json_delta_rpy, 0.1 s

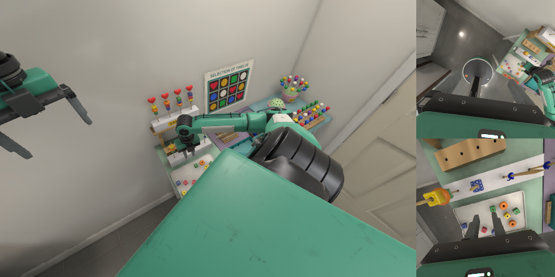R 458 -387 114, 1 -1 -100, -45 -89 0, 29. L 497 -58 527, 0 0 -100, 0 -100 0, 110. Camera 101 -66 775, 39 -53 -75, -80 -59 0

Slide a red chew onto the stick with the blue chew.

{"right": {"position": {"x": -10.8, "y": 8.4, "z": -5.2}, "rotation": {"roll": 0.3, "pitch": 0.2, "yaw": -4.4}}, "left": {"position": {"x": 0.4, "y": 0.2, "z": -0.1}}}
